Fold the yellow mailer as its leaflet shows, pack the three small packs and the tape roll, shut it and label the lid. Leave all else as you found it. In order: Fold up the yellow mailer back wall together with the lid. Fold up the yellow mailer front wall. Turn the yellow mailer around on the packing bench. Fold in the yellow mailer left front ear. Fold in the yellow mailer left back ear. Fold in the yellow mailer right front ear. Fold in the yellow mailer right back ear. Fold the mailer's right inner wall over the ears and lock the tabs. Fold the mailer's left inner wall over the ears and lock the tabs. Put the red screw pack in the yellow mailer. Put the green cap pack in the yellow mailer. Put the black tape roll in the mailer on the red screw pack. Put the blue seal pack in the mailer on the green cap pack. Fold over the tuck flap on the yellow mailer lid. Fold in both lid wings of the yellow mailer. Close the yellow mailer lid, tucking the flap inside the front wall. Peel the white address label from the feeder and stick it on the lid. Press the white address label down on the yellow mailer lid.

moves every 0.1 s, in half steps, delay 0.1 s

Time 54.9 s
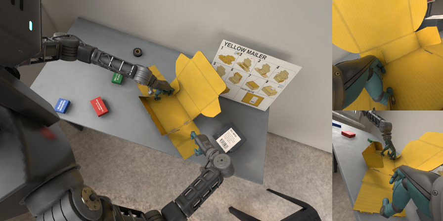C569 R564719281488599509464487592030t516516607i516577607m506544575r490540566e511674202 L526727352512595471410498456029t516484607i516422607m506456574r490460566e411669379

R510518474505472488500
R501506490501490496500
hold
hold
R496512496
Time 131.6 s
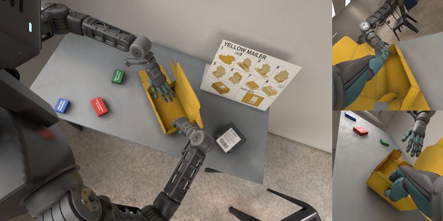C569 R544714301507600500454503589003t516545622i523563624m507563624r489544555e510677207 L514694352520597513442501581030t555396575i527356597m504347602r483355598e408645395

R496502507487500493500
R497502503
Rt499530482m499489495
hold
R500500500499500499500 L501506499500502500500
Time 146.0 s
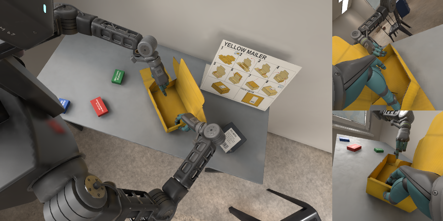C569 R545713305472596496459492591009t516539622i523562624m507563623r489545558e514676219 L518701357519598508452502588072t515513623i515394624m506456575r490459566e415649401

R491512475 L491502478 B510507500
R491512478 L494500480 B508505500
R494512483t501511496 L497500486 B506504500
R497510486r501499500 L497500492
Rt501510496
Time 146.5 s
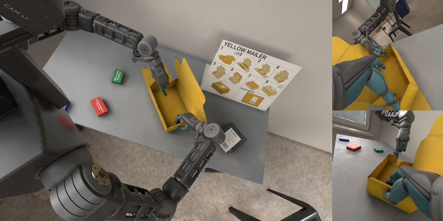C569 R545713306472596496459492591009t517539622i523562624m507563623r489545558e514676220 L518702358519598508452502588072t515513623i515394624m506456575r490459566e416650406

hold
Rt501510496
Rr500499500
hold
hold
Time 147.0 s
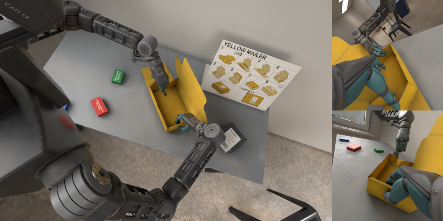C569 R545713305472596496459492591008t516539622i523562624m507563623r489545558e514676219 L518701358519598508452502588072t515513623i515394624m506456574r490459566e416650405

R499500499500500500500r500499501
Rt501509496
R500502500t499494502i500504501m499498502r501495508 L492504509493504505500t500485502i500516501
R501504501t498491503 L478508526478512512500i500518498
R500506503499502501500m500497501 L470516541471518517500t500487501i500515495
R500510503497502503500t500503500i500498500m500498499r500500503 L470524538471518517500i501513483
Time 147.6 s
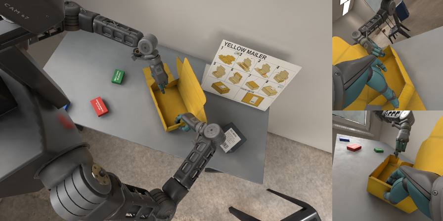C569 R545712306472596496459492591015t516535623i523566625m506563626r490540563e514676219 L515703361514599497456508590051t515500625i515411623m506456574r490459566e414652405

R500512503497502503500t502522492i499489497m499491495r500501500 L478538526478514512500
R501514501497502503500t504535483i498482494m499484491r500501498 L489558512t500500497i500503492
R501514501t505533481i498484493m499484491r500501497 L511554494t500495493i500501497
R501516501496502504500t504533481i498485494m499484492 L540534477t501489485
Rr500501498 L558510461t501487490i500503499
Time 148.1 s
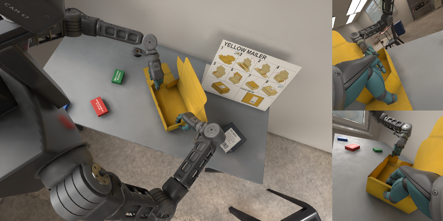C569 R545712306472596496461492592003t516541622i523559623m506558623r490542560e515676220 L512714363506599484463517591038t516492621i516422608m506456574r490459566e418657400

Rt504533481i497485494r500501498 L553500446t500487500i501510497m501500497r500500498e554498471
R499514499497502503500r500501498 L533498432t499497503i501505499m500500499r500500499e536498479
Rr500501498 L511500426t499491500i501509497m500500497r500500497e519504485
L494500429t499504490i499493502m500500502r500500501e502508491
L482500443t499505489e493508499
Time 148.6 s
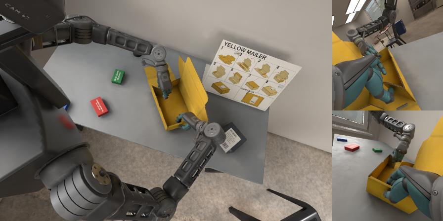C569 R546712307471596496461492592003t516541622i522560624m505559623r490544558e515676221 L522714348506599485463517591020t515479615i517431605m506456572r490459564e427658394

L482500464t499508490m500500502e489506503
L488502486t500505493e492502503
hold
Lt501504495
hold
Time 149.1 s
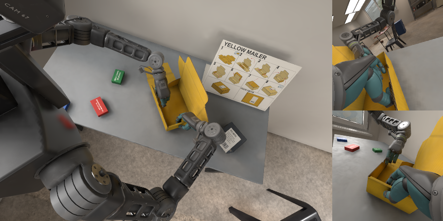C569 R546712307471596496461492592003t516541622i522560624m504559623r490544557e515676221 L519714341506599485463517591028t515483606i516422608m506456574r490459566e425658395

Lt502505496
hold
Lt501506496
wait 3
Lt501505496
hold
hold
Lt501505496
hold
L503490508
L511472521
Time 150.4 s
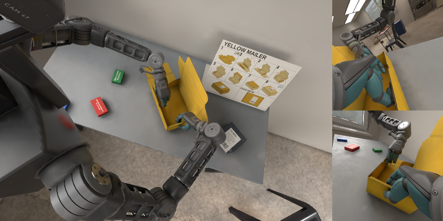C569 R546712307471596496461492592003t516541622i522560624m504559623r490544557e515676221 L519714341506599484463517591030t516484607i516422608m506456574r490459566e426658395

L517452535
L516438542
L507446561t500503497
L495476585t499500499
L486504607t499500500e480486522
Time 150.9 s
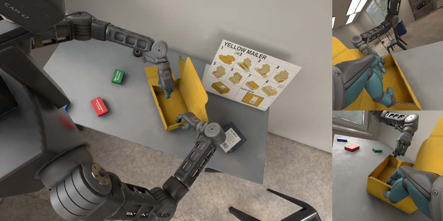C569 R546712307471596496461492592003t516541622i522560624m504559623r490544557e515676221 L522702353506599485463517591030t517484607i516422608m506456574r490459566e426653399

L482514611501500501500
L480518610
L479524606
L474538601501500501500
L471548596504500501500
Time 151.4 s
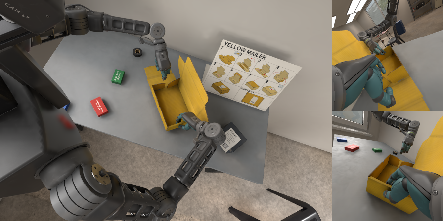C569 R546712307471596496461492592003t516541622i522560624m504559623r490544557e515676221 L517707381506599485462516591030t516484607i516422608m506456574r490459566e422652402

L469564583
L469578572e505510491
Rt503532482i499485494r500499499 L476568549
L488534525
hold
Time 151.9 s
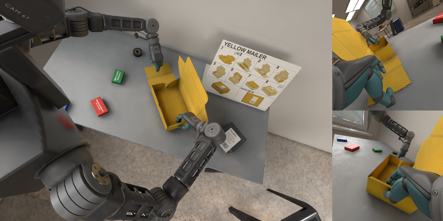C569 R546712307471596496461492592003t516541622i523560624m504559623r490544557e515676221 L510723399505599486462515591030t516484607i516422608m506456574r490459566e423654400

R499514499
L497500500501500501500
hold
hold
R499506499 L500500500
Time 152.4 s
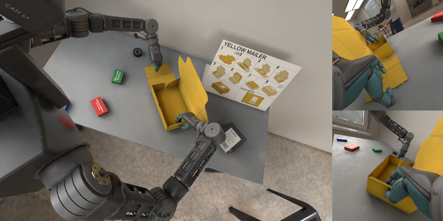C569 R546712307471596496461492592003t516541622i524560624m504559623r490544557e515676221 L510723399505599487462514592030t516484607i516422608m506456574r490459566e422654400

R499500499 L499500499
R498500496499496501500 L490500493500496500500
R498500493499492501500 L477500487500492500500
R497500492499488501500t503528485i498487495m501485493r500500499 L470502483500490500500
R497500492499488499500t503527485m501486493 L471500481500492500500
R500500492499488499500t502523489i498490497m500488495 L474500481500492500500
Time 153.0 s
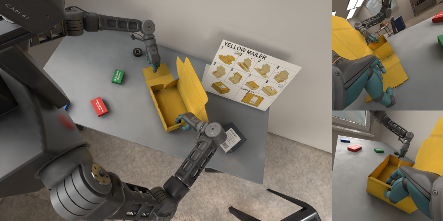C569 R545712305471595494456493590004t516541622i524560624m506559624r490543556e516676221 L505723396505599488458513590030t516484607i516422608m506456574r490459566e413656404

R500502492500488500500t502522490 L472500483500492500500
R498508493499488501500t502525487i498488496m499486493 L471502481500490500500
R497514492499488501500t503528485i498486495m500484492 L474500484499492499500
R495516493t504531482i498484493m500483491 L483502489
R495514493497496500500 L493502496499498501500
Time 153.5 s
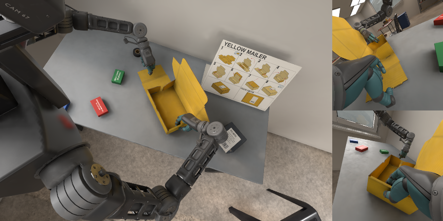C569 R546712304472596492448492585003t517542622i523561624m507559624r490543555e517675222 L499723392507599488452514586030t516484607i516422608m506456574r490459566e402657406

Rm496482490 L498502496
L498500496500500500500
L497500497
hold
hold
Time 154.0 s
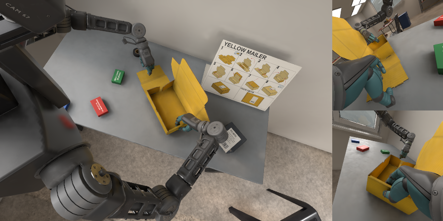C569 R546713304472596492447492585003t518541622i524560624m510559623r490543555e517675222 L499723392507599488451514586030t516484607i516422608m506456574r490459566e402657406

hold
L497502497
L496502496
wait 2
Ri498485495m495481490
hold
L503506500
L512514505500504500500
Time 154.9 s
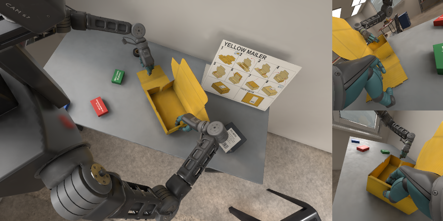C569 R546713304472596492447492585003t518541622i525560624m509559623r490544555e517675222 L499723392507599488451514586030t516484607i516422608m506456574r490459566e402657406

L517522508500506500500
L520524511500508500500
L516518506500506500500
L507508501
hold
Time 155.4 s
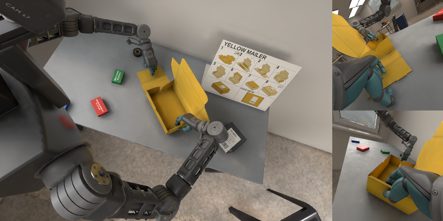C569 R546713304472596491447492585003t518541622i525560624m509559623r490544555e517675222 L503727394506599488455514588030t516484607i516422608m506456574r490459566e410658403

hold
Rt503531482i497486494m496481489 L498504493
L502502486
L505502480e508498500
Rm501485493 L505502480e507496501
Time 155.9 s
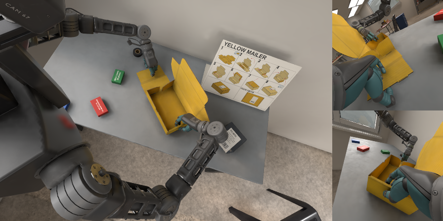C569 R545713304472596491447492584003t517542622i525561624m503558623r490544555e517675222 L504727392506599488455513588030t516484607i516422608m506456574r490459566e411658403

L504502487
Lt500499500
Rm499483490 L498492493496500499500
L498478493494500497500
Rm497481490 L501466490488500495500t499498499
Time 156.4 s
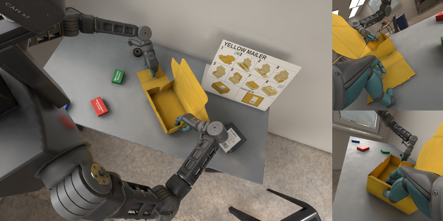C569 R546713303472596491447492585003t519541622i525560624m510558623r490544555e517675222 L505725391507599486455515588031t516485608i516422608m506456574r490459566e410657403

Rm495480489 L502458489483500492500
L506454481478502491500t499497499
Rm498483491 L512454473477502490500
L517456461475500488500t499496498
L519462453475500488500
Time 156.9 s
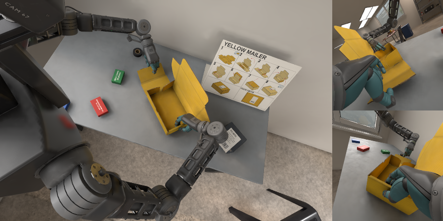C569 R546713303472596491447492584003t519541622i525560624m507558623r490544555e517675222 L507713387515594470457533584030t516484607i516422608m506456574r490459566e409658403

L523472442483500492500
L526484437491502495500e514506491
L517494455
Lt500501500
hold
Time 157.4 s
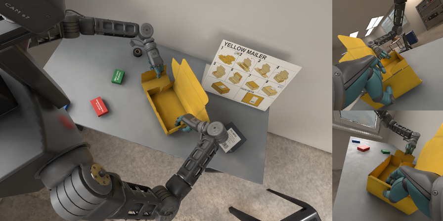C569 R546713303472596491447492584003t518541622i525561624m506558623r490544555e517675222 L512708377519591463459541581027t515482606i516422608m506456574r490459566e410659402

Lt500501500
Lt500501500
Lt501500500i501505500
L496504499503500503500
L493504502504500504500i501505500
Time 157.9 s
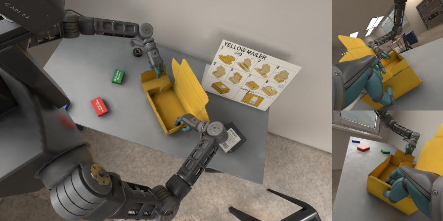C569 R546713303472596491447492584003t518541622i525561624m506558623r490544555e517675222 L512709377518591464459541582027t516483607i517426608m506456574r490459566e410659402

L492504503506500503500i500505500
L492504503506500503500i500505500
L493504502506500503500i500505500
L494504503506500503500i500505500
L493504505506500503500i500505500
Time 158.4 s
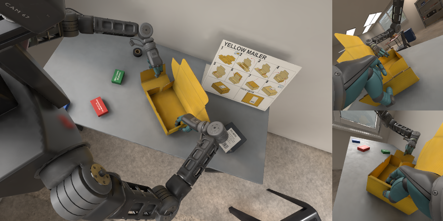C569 R546713303472596491447493584003t518541622i525561624m506558623r490544555e517675222 L510710378516593468458536584023t516483607i517433608m506456574r490459566e410658403

L492504503507500504500i500505500
L492504503i500505500
L493504502506500503500i501505500
L493504502506500503500i501505500
L494502503507500504500i501505500
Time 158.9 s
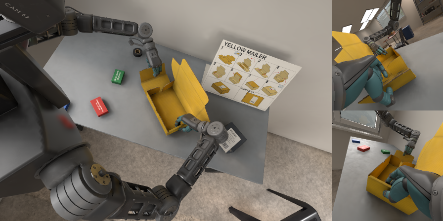C569 R546713303472596491447493584003t518541622i525561624m506558623r490544555e517675222 L509711379514595473458530585020t516483607i518440608m506456574r490459566e409657404

L493504505507500504500i500505500
L493504505504500504500i500505500
L492504503504500504500i500505499
L497492494513500507500t500497499i500503498
L508472480525500512500t501489498i502508494m500500498r500500498
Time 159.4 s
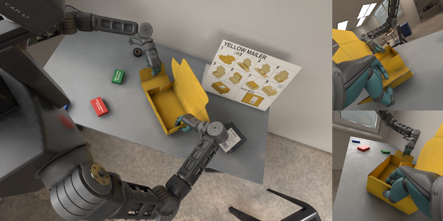C569 R546713303472596491447492584003t518541622i525561624m506558623r490544555e517675222 L508711380510597480457522587016t516483606i519447608m506457574r490459566e409655405

L517458467530500514500t502481495i503513490m500500497r500500497
L521456457532500516500t503478493i504516488m500500497
L521464451530500514500t502484494i502510493m500500497r500500497
L522470447530500514500t502478490i503515490m500500497r500500497e558458493
Rt501531483 L523478445530500514500t503479488i504517488m500500497
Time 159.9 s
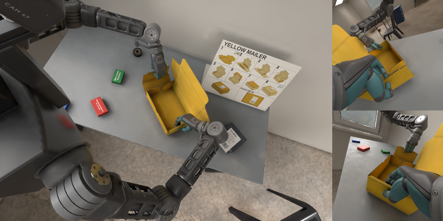C569 R546713303472596491447493584003t518541622i525560624m506558623r490544555e517675222 L513701371497600507455492589000t517469607i520454604m506456570r490459561e420645406

L526482442527500514500t503479486i504518485m500500497r500499497
L522490452520500511500i505518483m500500497
L512498473i505519481m500500497r500499497
hold
Li505519481m500500497r500499498
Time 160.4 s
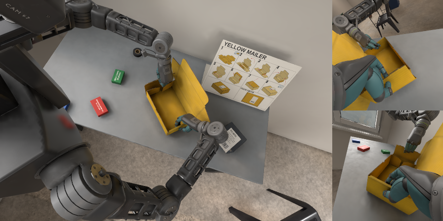C569 R546713303472596491447493584003t518541622i525560624m506558623r490544555e517675222 L517698362489597522456475586000t517467609i520453606m506456565r490458557e431640402

hold
L499500499500500500500
hold
hold
hold
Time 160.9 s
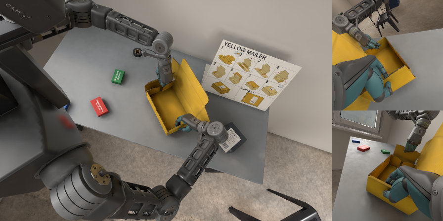C569 R546713303472596491447493584003t518541622i525561624m506558623r490544555e517675222 L517697362489597523456474586000t517467609i520454606m506456563r490457556e431640402

L499500499500500500500
hold
hold
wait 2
L497504500t502488493i503511491m500499500
L497508500497502500500t500499500i500501500m500500499
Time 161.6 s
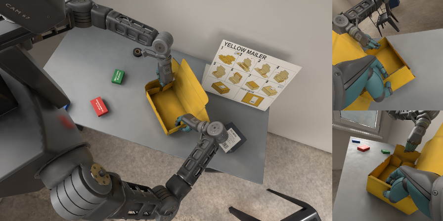C569 R546713303472596491447493584003t518541622i525561624m506558623r490544555e517675222 L517697362489597523456474586000t517467609i520454606m506456563r490457556e431640402

Lt500502500i500498501m500501500
L499506499497502500500t500505500i499496501m500501500
Lt500508499i498485501m500500502r500501502
Lt499519499i497477500m500500503r500501505
Lt497521502i497478500m500500508r500501505
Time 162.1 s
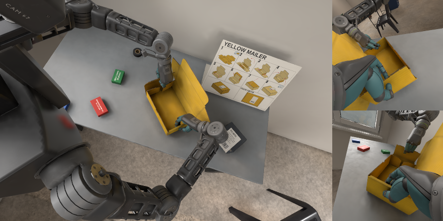C569 R546713303472596491447493584003t518541622i525561624m506558623r490544555e517675222 L517698362489597522457476587015t516478609i518439608m506456564r490458558e431640401

Lt496519502i498483500m500500509r500501506
Lt498511501r500501505
Lt499504501m500500504r500501504
Lt500499500i500499500
Lt500497501
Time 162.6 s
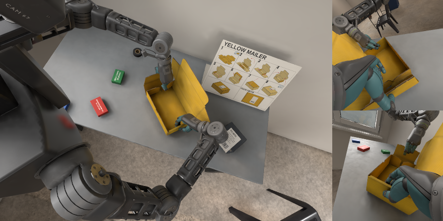C569 R546713303472596491447493584003t518541622i525561624m506558623r490544555e517675222 L517698362489597522457476587042t514497611i516422608m506457574r490460565e431640401

L497498500t500495501
Lt501495501
L499498499t501495501
Lt501496500
L502500491490500496500t501496500
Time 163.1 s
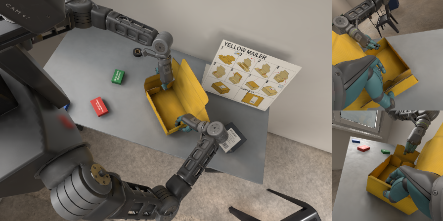C569 R546713303472596491447493584003t518541622i525561624m506558623r490544555e517675222 L517697362489597522457476587036t514491612i516422608m506457574r490460566e431640402

L509502481470500486500
L515504475454500479500t500497500
L517504475449498475500
L520504475449498475500
L519506474449500475500
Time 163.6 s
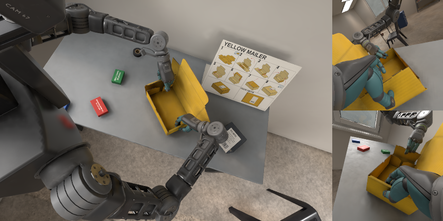C569 R546713303472596491447493584003t518541622i525560624m506558623r490544555e517675222 L522698355507599486456515588034t515489612i516422608m506457574r490460566e424652400

L504500498455500478500t499498501
L478488548468500484500e456524509
L454482591480498489500t498498500e443504526
L442488610483500492500t500499498e437502527
L436506607483500492500t501497495e443508518
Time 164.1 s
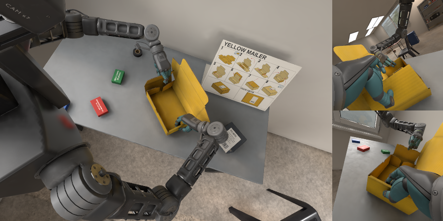C569 R546713303472596491447492584003t518541622i525560624m506558623r490544555e517675222 L516695368520590461460544580032t513486612i516422608m506457574r490460566e412658402

L435520606481500491500t502498495e449510510
L439542596483500492500t502499497
L445568577484500494500t501500498
L461566548488500495500
L480538522
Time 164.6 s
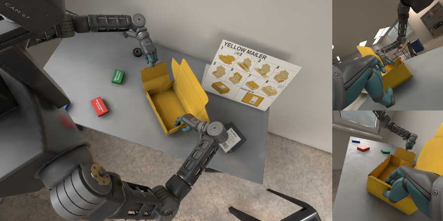C569 R546713303472596491447493584003t518541622i525561624m506558623r490544555e517675222 L502706389526581448463558573030t516484607i516422608m506457574r490460566e404663402

L495510506
hold
hold
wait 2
L499500501
hold
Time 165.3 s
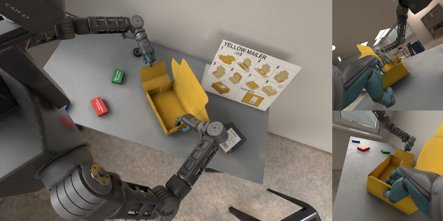C569 R546713303472596491447493584003t518541622i525561624m506558623r490544555e517675222 L502707390526581448463558573029t516484607i516422608m506457574r490460566e404663401

L499500501
hold
hold
L493508507
L488518516
L484524520
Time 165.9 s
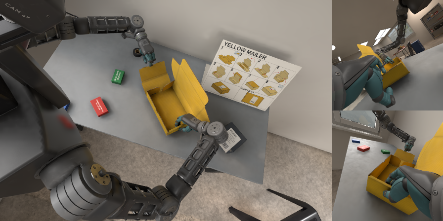C569 R546713303472596491447493584003t518541622i525561624m506558623r490544555e517675222 L501708392526581448463558573029t516484607i516422608m506457574r490460566e405663401

L485522519
L491514513
hold
L497500500
hold
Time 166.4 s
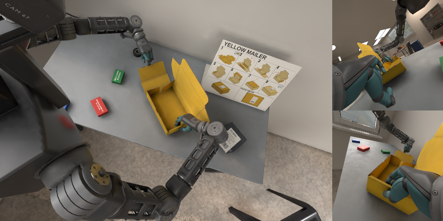C569 R546713303472596491447493584003t518541622i525561624m506558623r490544555e517675222 L499711394526581448463558573029t516484607i516422608m506457574r490460566e405663401

hold
hold
Lt501501503i500498504m500500503
Lt502508511i501489513m499497519
Lt501517516i503478516m498476541
Lt500524512i504475511m499453544
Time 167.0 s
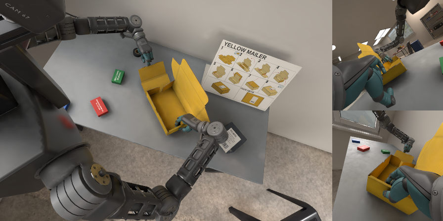C569 R546713303472596491447492584003t518541622i525560624m506558623r490544555e517675222 L499711395526581448463558573038t517489615i516416617m506456587r490460566e405663401

Lt499520505i505487504m501442529
Lt499510500i505497501m502464509
Lt498504500i504498500m501480501
hold
Lt499497501i501501500m500503500
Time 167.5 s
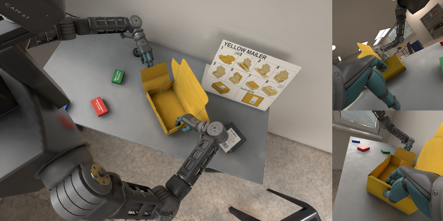C569 R546713303472596491447493584003t518541622i525561624m506558623r490544555e517675222 L499711394526581448463558573096t515512623i524395625m506396625r490460566e405663401

L508490483491500498500t500489501i500511501m500511500
L522476455483500492500t500485501i500514501m500511500
L531472434477500490500t500487500i500512500m500510500e508520483
L534476428474500487500t500493501i500503501m500504500e512522478
L534488425474500487500t501478499i499511500m500513498r500500498
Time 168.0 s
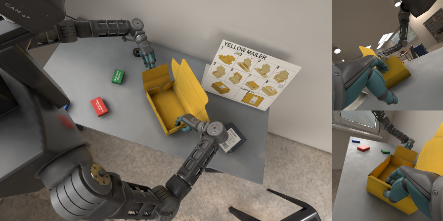C569 R546713303472596491447493584003t518541622i525561624m506558623r490544555e517675222 L504707384531573439467569565072t515496624i524410626m506409625r490460566e407667398

L537498425478500488500t500499500i500502500m500502500r500500501
L535508424487500493500i500500499r500500501
L535510426
L530508432507500504500i500497499
L526504442517500508500i500499500e506494503
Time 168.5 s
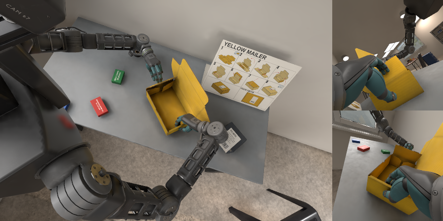C569 R546713303472596491447493584003t518541622i525561624m506558623r490544555e517675222 L514706365535562430472578556067t515494625i524412625m506412625r490460566e413673389

L517500461517500508500m500498500
hold
L498502496m501499500
hold
hold
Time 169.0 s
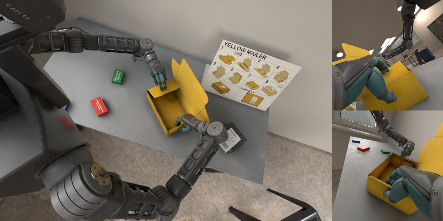C569 R546713303472596491447493584003t518541622i525561624m506558623r490544555e517675222 L518706358533569436469572562069t515494625i524411625m506411625r490460566e413672391

L497504500t500496500i500505500m500505501
Lm500505500
L496506502t500496500i500505500
Lt500496500i500505500m500505500
L494508503t500496500i500505500m500505500
